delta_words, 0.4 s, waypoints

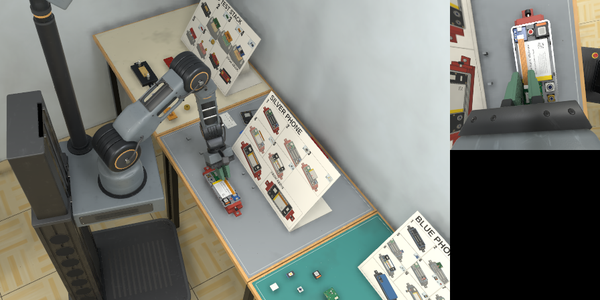R 81 1505 1027, 29 82 -50, -86 -1 -51, 13. Base. Camera 1560, 5 80 60, 100 -6 0

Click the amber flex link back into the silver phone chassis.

R right 15 up 7 near 28 ccw 1 close 6 B500500500
